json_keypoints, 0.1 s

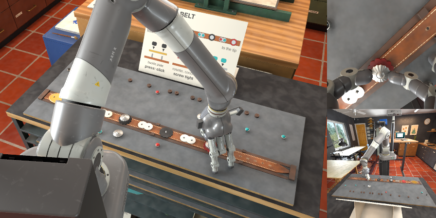R 371 -353 32, 0 0 -100, -91 -42 0, 26, tips 0 -27 158, 30 95 176, 0 21 159, -30 96 176. Base. Camera -344 -231 958, 69 5 -73, 7 -100 1
{"arm": {"points": [371.3, -352.8, 151.5, 392.2, -343.6, 31.5, 350.8, -362.5, 31.5], "thumb": [0.0, -27.4, 157.6], "index": [30.3, 94.8, 176.1], "middle": [0.0, 21.4, 159.2], "ring": [-30.3, 95.7, 176.3]}, "base": [0.0, 0.0, 0.000]}

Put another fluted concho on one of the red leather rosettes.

{"arm": {"points": [370.8, -352.0, 150.4, 386.0, -349.8, 30.4, 355.9, -354.9, 30.4], "thumb": [0.0, -23.6, 155.9], "index": [30.3, 94.6, 176.1], "middle": [0.0, 15.5, 156.8], "ring": [-30.3, 96.2, 175.7]}}
